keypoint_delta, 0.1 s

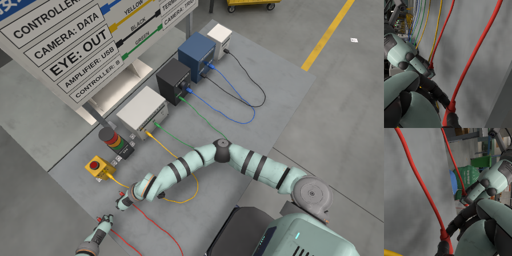R -250 790 36, -45 82 35, -62 0 -79, 2, tips 14 27 90, 15 48 92, 6 37 55. L -316 791 -51, -45 82 36, -62 0 -79, 2, tips 15 -27 90, 16 -48 91, 6 -36 55. Base. Camera 821, 2 92 38, 100 -2 0

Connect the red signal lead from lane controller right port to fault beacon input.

R506473510498500496504500503t501504498i501496498m500500499 L504473507503500504497500497t501496499i501504499m500500499 B500500500
